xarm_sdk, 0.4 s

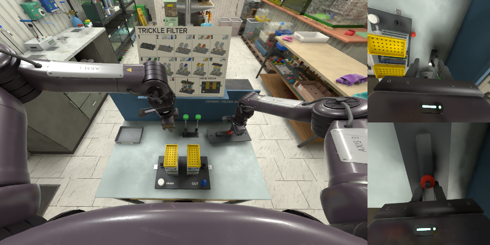R 562 -315 54, 0 0 -100, 100 7 0, 27. L 479 58 260, 20 -7 -98, 97 12 20, 48. Base. Head 0 52. Camera 134 -2 725, 61 0 -79, 0 -100 0
right.set_servo_cartesian([561.9, -315.3, 53.8, -179.9, 0.0, 93.8])
right.set_gripper_position(212)
left.set_servo_cartesian([478.9, 57.9, 259.6, 168.6, 5.0, 95.9])
left.set_gripper_position(373)
base.move(0.0, 0.0, 0.0)
head.move(0.0, 52.1)

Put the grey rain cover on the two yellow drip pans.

right.set_servo_cartesian([537.0, -280.5, 134.1, -180.0, -0.1, 93.3])
right.set_gripper_position(11)
left.set_servo_cartesian([500.7, 58.3, 268.5, 168.5, 9.8, 112.5])
base.move(-0.1, 0.1, 0.0)
head.move(-0.1, 52.1)
